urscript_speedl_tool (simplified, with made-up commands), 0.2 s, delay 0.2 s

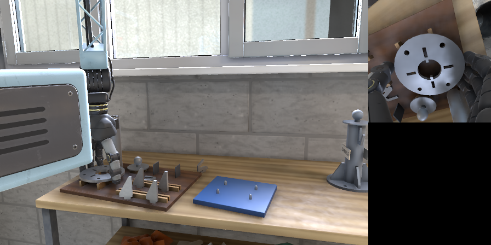R -258 297 849, 0 100 0, -68 0 73, 137, tips 0 -81 176, 30 71 178, 0 79 178, -30 71 178. Camera 340, 0 18 98, 100 2 0

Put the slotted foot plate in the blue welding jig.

speedl(in_tool([0.000, 0.000, -0.014, 0.00, 0.00, 0.00]), a=5)
rq_move(64)
set_thumb([0.000, 0.120, 0.006])
set_index([0.000, -0.062, 0.003])
set_middle([0.000, -0.059, 0.010])
set_ring([0.000, -0.062, 0.003])
